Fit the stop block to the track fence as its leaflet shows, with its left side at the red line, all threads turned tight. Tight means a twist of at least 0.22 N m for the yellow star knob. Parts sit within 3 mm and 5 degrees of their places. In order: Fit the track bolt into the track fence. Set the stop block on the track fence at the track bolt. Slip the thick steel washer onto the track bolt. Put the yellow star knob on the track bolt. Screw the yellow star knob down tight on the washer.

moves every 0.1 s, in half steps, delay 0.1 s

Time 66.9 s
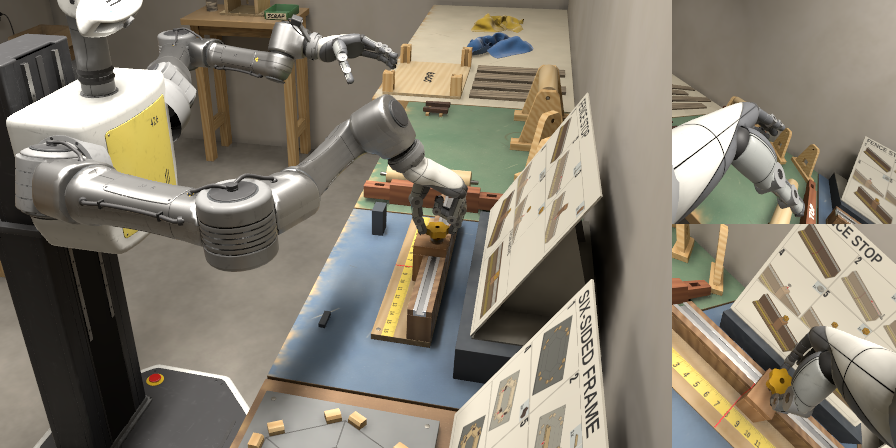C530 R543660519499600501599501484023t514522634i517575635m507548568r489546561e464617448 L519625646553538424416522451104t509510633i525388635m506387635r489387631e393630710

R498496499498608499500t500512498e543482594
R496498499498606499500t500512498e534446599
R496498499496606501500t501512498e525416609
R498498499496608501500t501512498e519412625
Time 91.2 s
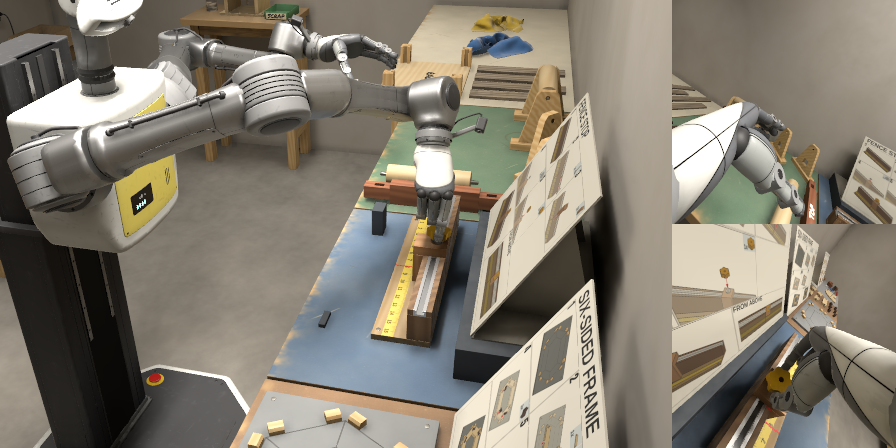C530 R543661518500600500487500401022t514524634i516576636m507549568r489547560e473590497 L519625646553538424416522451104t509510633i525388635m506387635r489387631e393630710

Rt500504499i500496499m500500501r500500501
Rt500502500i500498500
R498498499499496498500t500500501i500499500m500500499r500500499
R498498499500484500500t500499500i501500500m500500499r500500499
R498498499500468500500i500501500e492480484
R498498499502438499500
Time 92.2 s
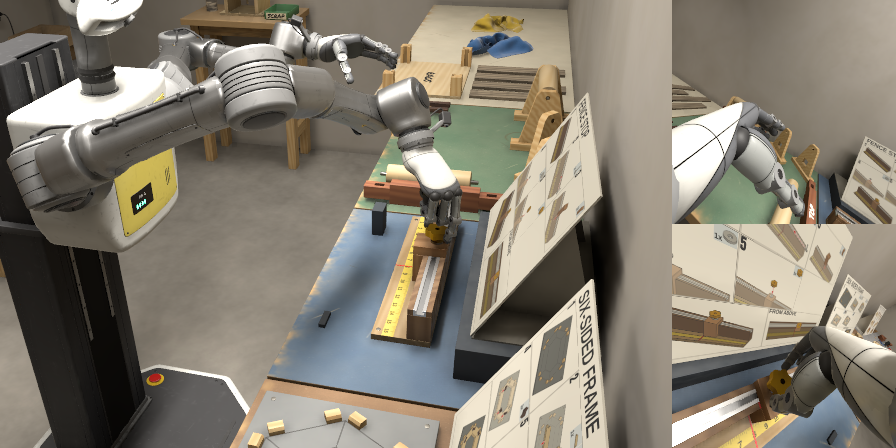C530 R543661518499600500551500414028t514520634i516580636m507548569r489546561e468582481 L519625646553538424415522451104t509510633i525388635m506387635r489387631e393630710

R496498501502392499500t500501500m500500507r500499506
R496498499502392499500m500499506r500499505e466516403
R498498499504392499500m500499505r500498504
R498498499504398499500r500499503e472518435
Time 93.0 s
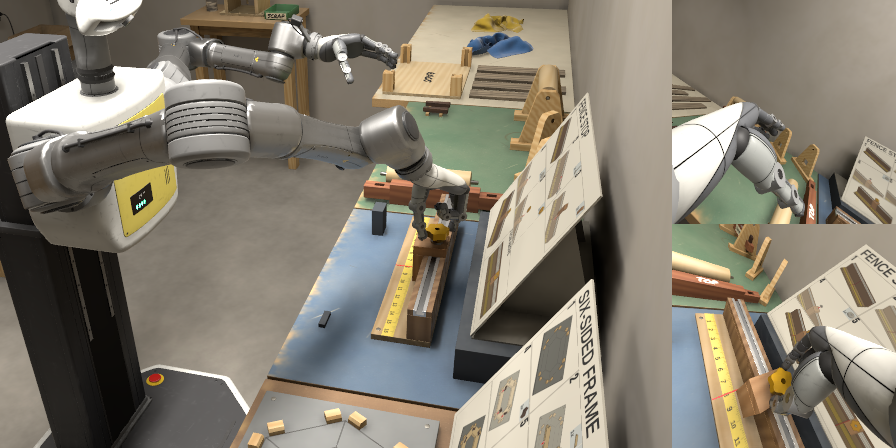C530 R543661519500600499588501548029t513520634i516583636m507547580r489544571e457584451 L519625646553538424416522451104t509510633i525388635m506387635r489387631e393630710

R499498496502416501500e530634473
R497500495502406501500e540632504
R497500495502398501500
R494500500501392502500
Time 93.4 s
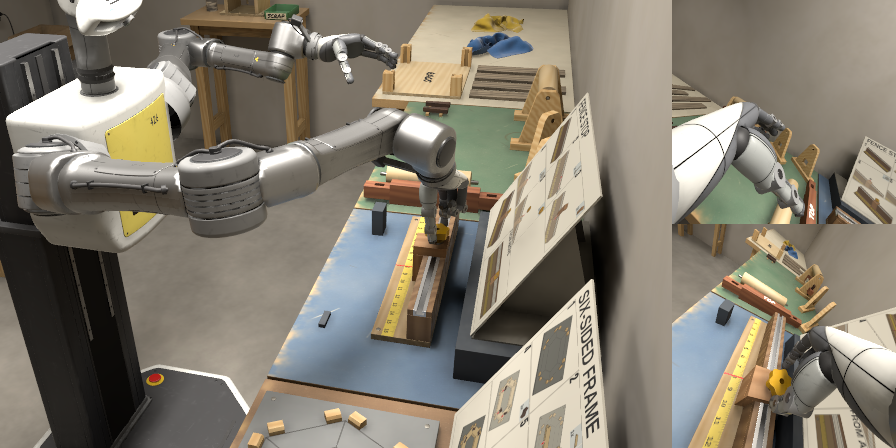C530 R543661519501600499542500591029t513520634i516583636m507547580r489544571e462607447 L519625646553538425416522451104t509510633i525388635m506387635r489387631e393630710

R492498502501410502500
R494498502501440504500
R495500497499470502500
R495500497499488502500
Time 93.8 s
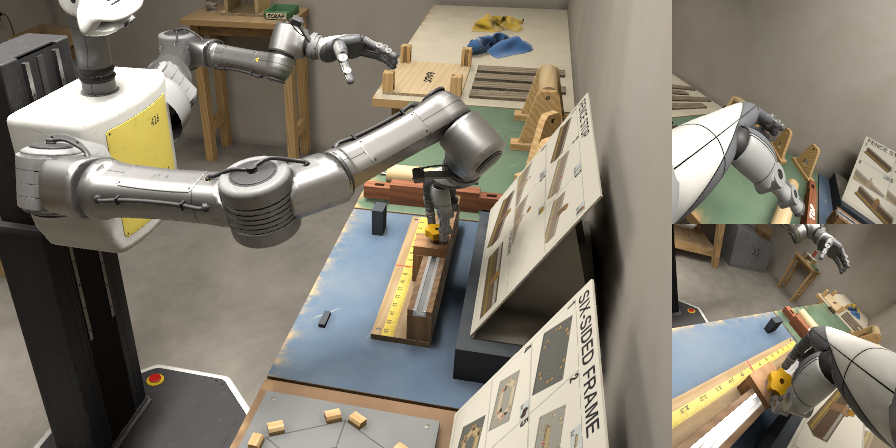C530 R543661519501600501480500598029t513520634i516583636m507547580r489544571e471615462 L519625646553538424416522451104t509510633i525388635m506387635r489387631e393630710

hold
hold
R498498499500502500500t500501500i500498500
Rt501504500i500495500
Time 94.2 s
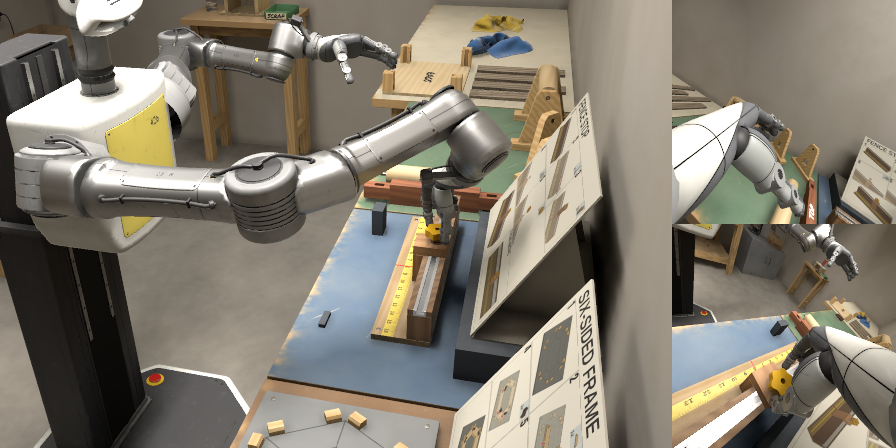C530 R542661519500600500474500597029t513520634i516583636m507547580r489544571e472616464 L519625646553538424416522451104t509510633i525388635m506387635r489387631e393630710

R497498497500504500500t501505500i500494500
R496498499500508500500t501505500i500493500
R496498499500512500500t500501500i500493500e495496489
R498498499500520500500t500504499i500495499
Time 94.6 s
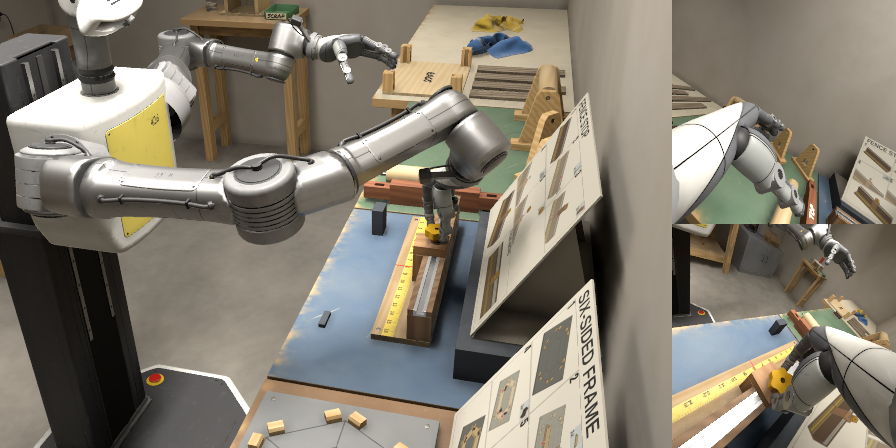C530 R542661519500600500478500598023t514523635i516577636m507547580r489544571e472616463 L519625646553538424416522451104t509510633i525388635m506387635r489387631e393630710

R498498499499536498500t501509498i501492498m500500498r500500498
R498498499499566498500t501514497i501489497m500500496r500500497e466482434
R499498498499590498500t501513497r500500497
R498496499501598498500t501512497m500500497r500500497e455444439
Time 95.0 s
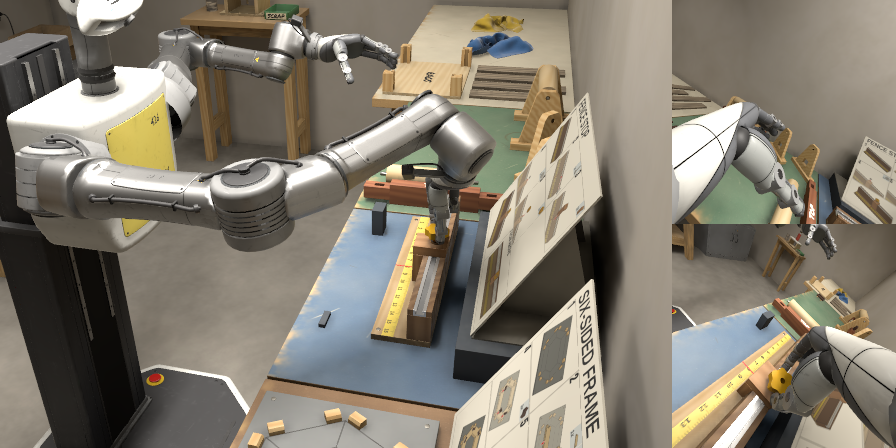C530 R543661519500600499507501600021t514524634i516576636m507547578r489544570e467613454 L519625646553538424415522451104t509510633i525388635m506387635r489387631e393630710

R498496501501594498500t501512498m500500497r500500497e459424463
R498496501501590498500t501512498i502488497m500500497r500500497
R498496501501588498500t501511498m500500497r500500497e481426507
R498498499501588498500t501512498m500500497r500501497e491440519
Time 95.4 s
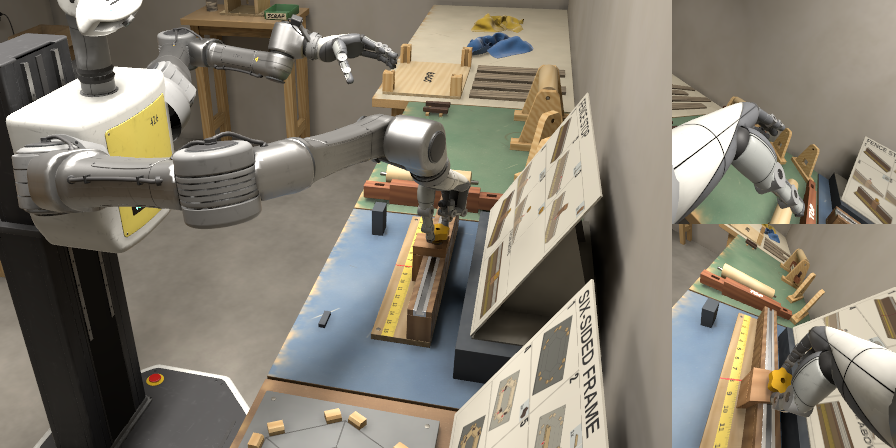C530 R543661519499600499570501571021t514524634i516576635m507547574r489544566e459599445 L519625646553538424416522451104t509510633i525388635m506387635r489387631e393630710

R498496499501592498500t501512498i501489498m500500497r500501497
R498496499499598498500t501512498m500500497r500501497
R500498500499604498500t501512498m500501497r500501498e530482560
R500496500499606498500t500511498r500501499
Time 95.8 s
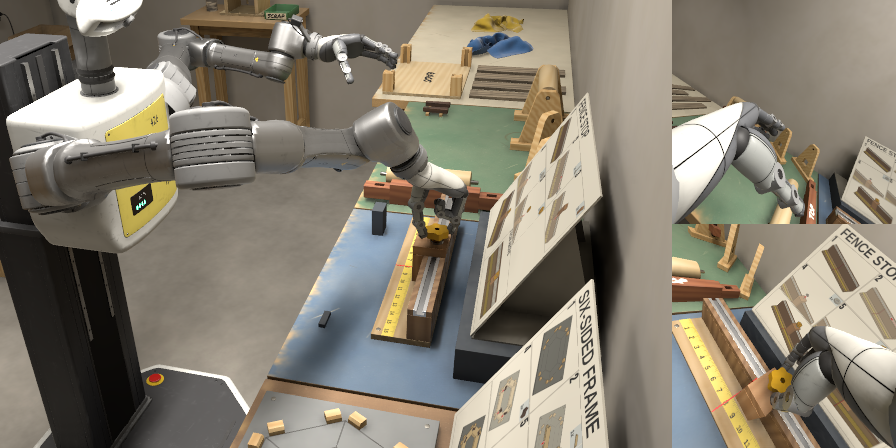C530 R543661519499600500599501510021t514524634i517576636m507547570r489545562e459590450 L519625646553538424416522451104t509510633i525388635m506387635r489387631e393630710

R499496498498606499500t500511498m500501499r500502499e539484593
R499496498496608501500t500512497
R498496499496608501500t500512497e539500610
R498496499496606501500t500512497
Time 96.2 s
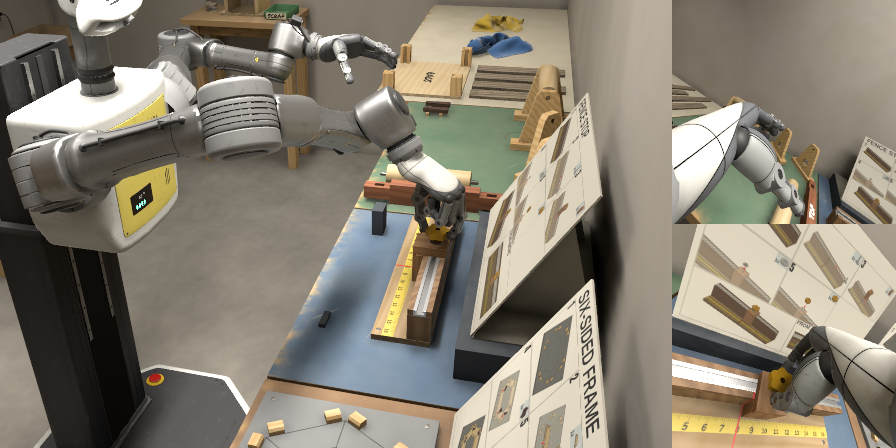C530 R543661518500600501577501437022t514524634i517576636m507548568r489547560e466587468 L519625646553538424416522451104t509510633i525388635m506387635r489387631e393630710

R496496499498606501500t500511498
R496498499498602501500t500511498e526526605
R496498499496578501500t500511498e515512595
R494496502496550501500t501512498e505502575
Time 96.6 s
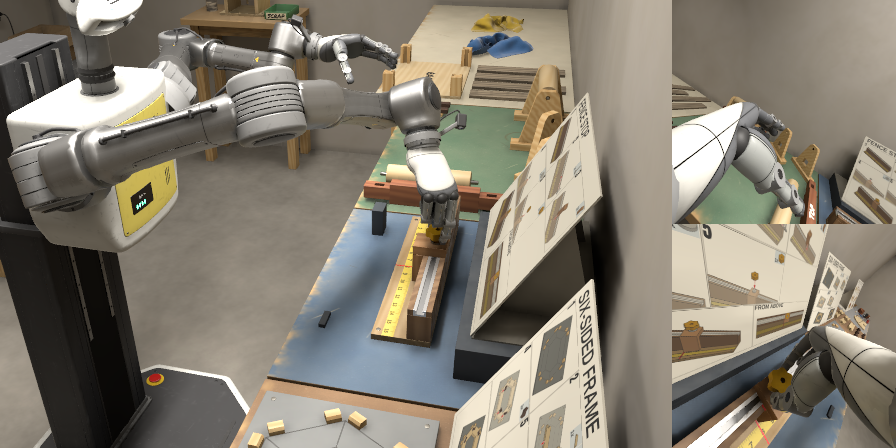C530 R543661518500600502510502401022t514524634i517576636m507548568r489547560e473590488 L519625646553538425416522451104t509510633i525388635m506387635r489387631e393630710

R496496501498524501500t500512498
Rt500512498
Rt500512498
Rt501512498
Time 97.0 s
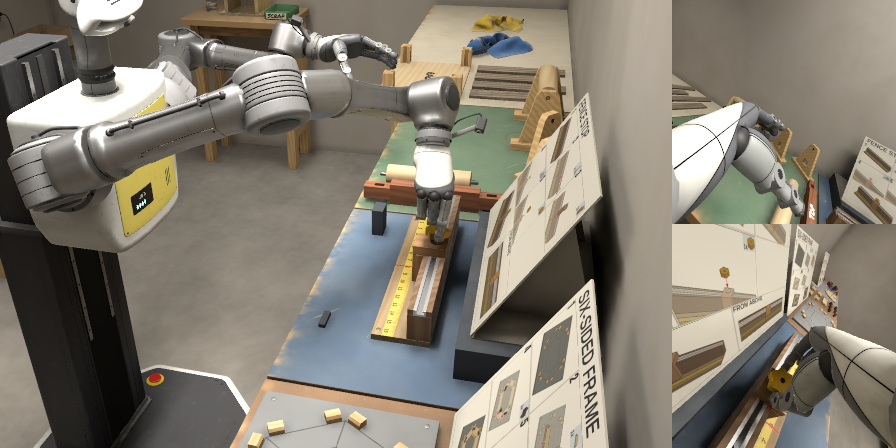C530 R543661518500600500487500401022t514524634i517576636m507548568r489547560e473590497 L519625646553538424416522451104t509510633i525388635m506387635r489387631e393630710

Rt501508498i501492498
R496498499500498500500t500502500i500498500
R498498499500494500500t500499500i500501500
R498496499500482500500
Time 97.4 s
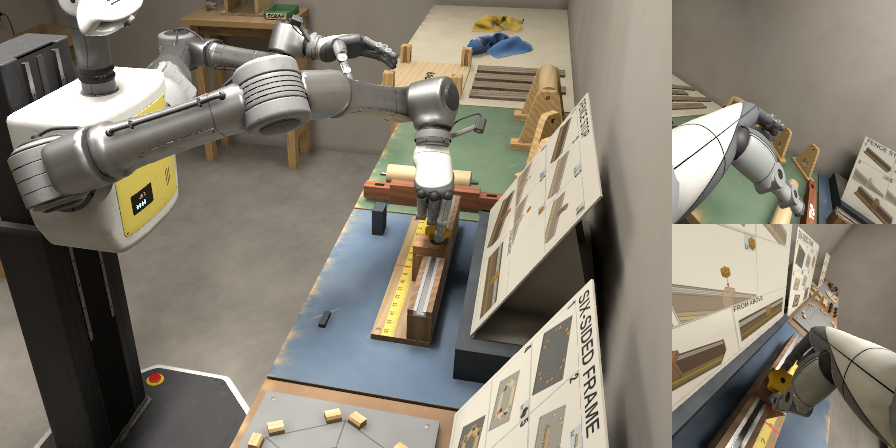C530 R543661518500600500489500401023t514523634i516577636m507548568r489547560e473590497 L519625646553538424416522451104t509510633i525388635m506387635r489387631e393630710

R498498499500462500500t500499500i500501500
R497498497502432499500e482466447
R498496499502406499500t499497500i500503500
R498496499502394499500t499496500i500505500m500499504r500498504
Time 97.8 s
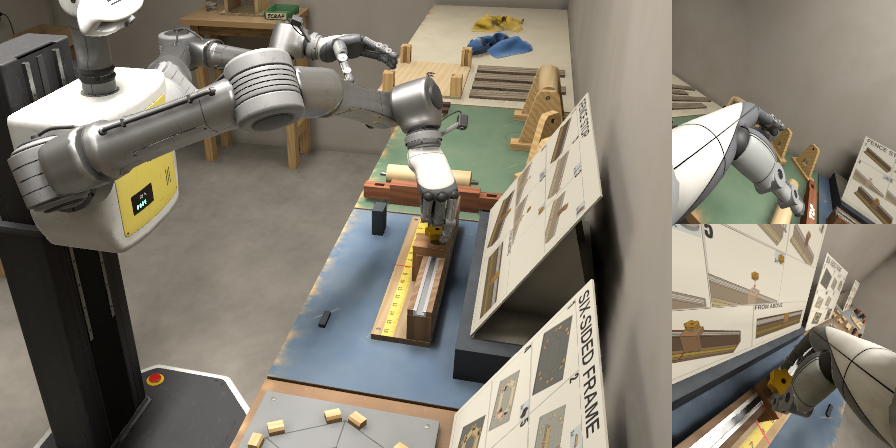C530 R543661518499600500527500404025t514521634i516578636m507548568r489547560e471586490 L519625646553538424415522451104t509510633i525388635m506387635r489387631e393630710

R498498499502392499500i500504500m500499506r500499505e470482400
R498500499502390499500t500499500m500500506r500499506
R496498501502390499500t500501500m500500507r500499506e465506400
R496498501502392499500m500500506
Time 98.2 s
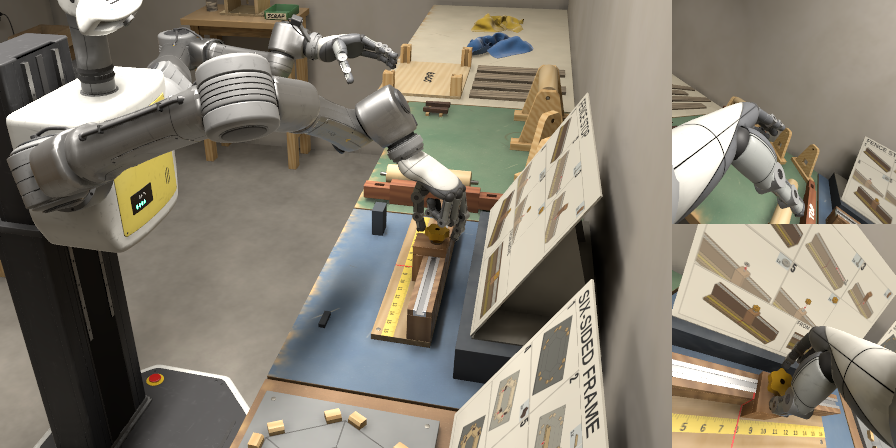C530 R543661519499600499588500453030t513518634i516583636m507548574r489545566e465581470 L519625646553538424415522451104t509510633i525388635m506387635r489387631e393630710

R496498499504394499500i500499500r500498504e468522417
R497498497504400499500
R497498497504406499500m500500501e483504465
R498498499502414499500
